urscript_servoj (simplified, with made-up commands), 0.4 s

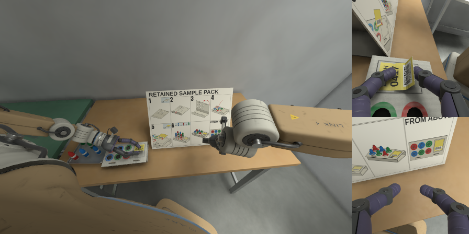R joints 97 -5 -100 99 -78 -29 -93, 421 10 126, 52 15 -84, 28 -96 1, 28, tips 0 -23 146, 0 22 146. L joints 26 92 -81 108 -1 38 148, 259 332 57, 31 -82 -49, -83 -48 29, 22, tips 0 9 147, 0 -29 148. Torso joints 497. Base. Camera 93 39 569, 63 31 -71, 44 -90 0
right: servoj([1.6866, -0.0956, -1.7431, 1.7228, -1.3585, -0.5021, -1.6188])
right: rq_move(198)
right: set_thumb([0.000, -0.023, 0.146])
right: set_index([0.000, 0.022, 0.146])
left: servoj([0.4529, 1.5990, -1.4124, 1.8913, -0.0105, 0.6609, 2.5784])
left: rq_move(211)
left: set_thumb([0.000, 0.009, 0.147])
left: set_index([0.000, -0.029, 0.148])
set_torso([0.497])
set_base([0.000, 0.000, 0.0000])

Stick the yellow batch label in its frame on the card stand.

right: servoj([1.6871, -0.0961, -1.7426, 1.7205, -1.3581, -0.5007, -1.6207])
right: rq_move(197)
left: servoj([0.4521, 1.5931, -1.4133, 1.8881, -0.0188, 0.6550, 2.5791])
left: rq_move(173)
left: set_thumb([0.000, 0.021, 0.147])
left: set_index([0.000, -0.038, 0.148])
set_base([0.000, 0.000, 0.0001])
